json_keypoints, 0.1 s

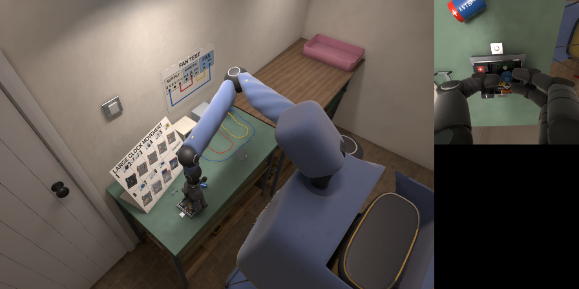R 525 51 33, 1 8 -100, -100 8 0, 19, tips 0 -23 158, 15 19 160, -15 18 159. Base. Camera 2 434 1233, 44 -48 -76, -74 -68 -1
{"arm": {"points": [524.0, 42.1, 152.5, 544.5, 49.7, 32.9, 505.5, 52.8, 32.8], "thumb": [0.0, -22.9, 158.4], "index": [15.2, 19.1, 159.9], "middle": [-15.2, 18.3, 158.7]}, "base": [0.0, 0.0, 0.000]}

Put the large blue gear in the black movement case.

{"arm": {"points": [524.3, 42.0, 154.5, 545.3, 49.5, 34.9, 505.2, 52.7, 34.8], "thumb": [0.0, -23.3, 158.4], "index": [15.2, 19.3, 159.8], "middle": [-15.2, 19.9, 159.8]}}
